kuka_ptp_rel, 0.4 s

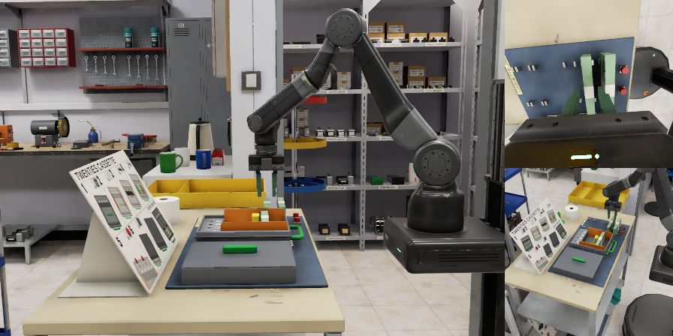R joints 20 41 86 0 53 -110, 509 -236 107, 0 1 -100, -100 1 0, 34. Torso joints 469. Base. Camera 550 1384 413, 0 -99 -14, -100 0 -1

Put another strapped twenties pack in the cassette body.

PTP_REL {A1 -0.02, A2 1.74, A3 0.70, A4 0.02, A5 -2.45, A6 0.00}
